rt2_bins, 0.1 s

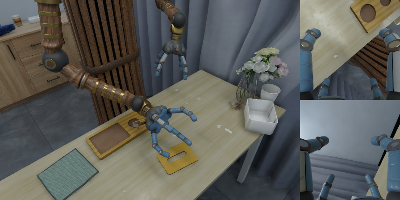R 617 -133 184, 100 -3 6, 7 55 -83, 152, tips 0 -86 179, 85 0 179, 0 85 179, -85 0 179. L 224 190 166, 6 -29 -96, 11 -95 29, 195, tips 0 110 179, 110 0 179, 0 -110 179, -110 0 179. Base. Camera 979 -530 806, -62 46 -63, 63 77 -6

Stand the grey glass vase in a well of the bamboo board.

0 107 132 124 136 125 127 57 128 128 128 128 128 128 128 128 128 128 128 128 128 128 128 128 128 128 0 128 128 128 128 128 128 128 128 128 128 128 128 128 128 128
